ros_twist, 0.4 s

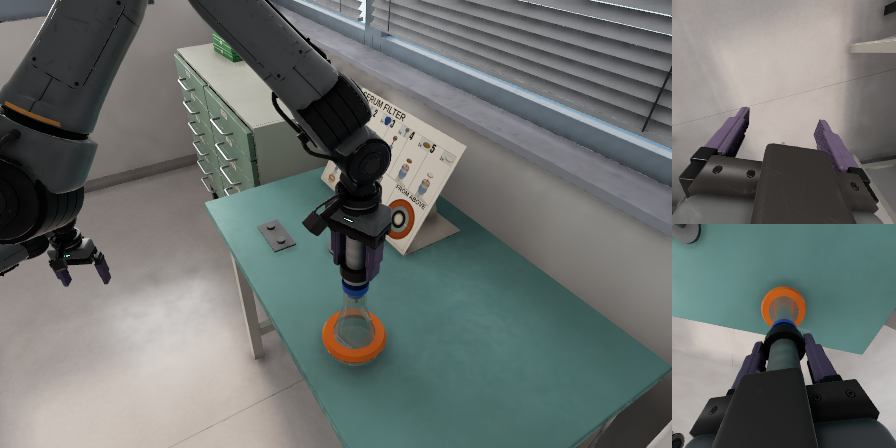R 116 -660 972, 0 0 -100, -64 -77 0, 55. L 462 28 638, 0 0 -100, 0 -100 0, 94. Base. Camera -415 -592 1478, 78 -5 -62, -7 -100 -1

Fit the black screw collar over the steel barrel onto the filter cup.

right_twist: {linear: {x: 0.000, y: -0.001, z: 0.010}, angular: {x: 0.00, y: 0.02, z: -0.10}}
right_gripper: {position: 0.069}
left_twist: {linear: {x: 0.000, y: 0.000, z: 0.000}, angular: {x: 0.00, y: 0.00, z: 0.00}}
left_gripper: {position: 0.094}
cmd_vel: {linear: {x: 0.000, y: 0.000}, angular: {z: 0.000}}
